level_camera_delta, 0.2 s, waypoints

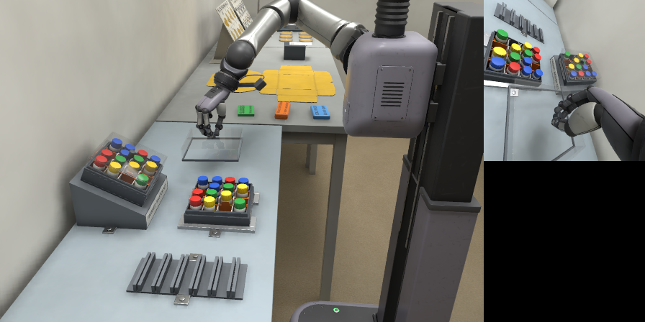R -74 417 1028, 1 100 0, -80 1 -59, 5, tips 13 29 104, 20 47 105, 5 47 105, -9 36 47. Base. Camera 533, 0 43 90, 100 0 0

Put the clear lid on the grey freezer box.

R509499432499502501495t501509497i499496499m500496498r500500501
